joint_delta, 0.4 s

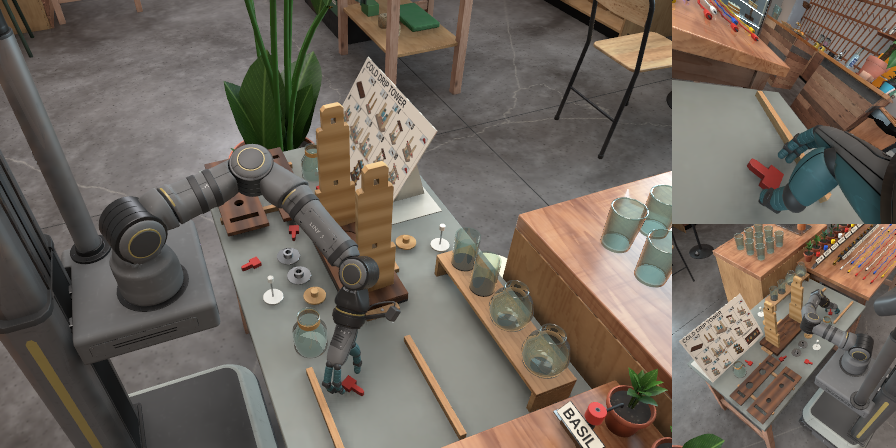R joints -19 80 -71 93 40 58 102, 384 -312 26, 12 -19 -97, -86 -51 -1, 44, tips 12 12 105, 18 67 105, 4 71 105. Torso joints 469. Base. Camera 169 -904 1011, 24 70 -67, 94 -34 -3

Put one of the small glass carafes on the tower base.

R472423410513450574452521t500489500i500511500m500507500 B500500500
